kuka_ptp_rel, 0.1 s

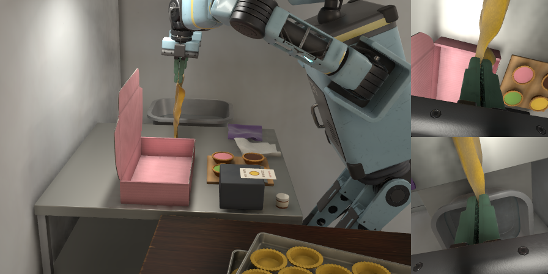R joints 130 35 -91 88 100 -96 -36, 551 -193 242, 7 1 -100, 100 -2 7, 2. L joints 143 8 -112 73 120 -81 -33, 553 23 243, 6 -2 -100, -100 1 -6, 2. Torso joints 433. Base. Camera 458 1451 580, 0 -94 -35, -100 -1 3

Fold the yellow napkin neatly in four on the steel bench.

R: PTP_REL {A1 0.06, A2 -0.07, A3 0.07, A4 -0.18, A5 0.04, A6 -0.12, A7 -0.09}
R: GRIP(0.0)
L: PTP_REL {A1 0.00, A2 -0.05, A3 0.08, A4 -0.36, A5 0.02, A6 -0.23, A7 -0.23}
L: GRIP(0.0)
